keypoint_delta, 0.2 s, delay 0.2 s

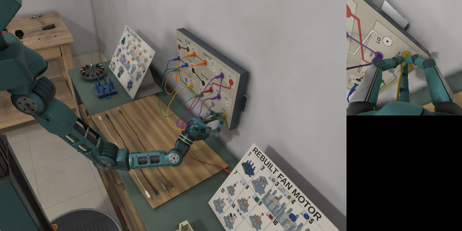R 197 705 852, 81 -7 58, 14 99 -7, 4, tips 0 -10 151, 9 5 151, -10 6 152. Base. Camera 1766, 1 63 77, 100 -2 0

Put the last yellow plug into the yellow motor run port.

R498499500498488502501512500t500492501i506503501m495503500
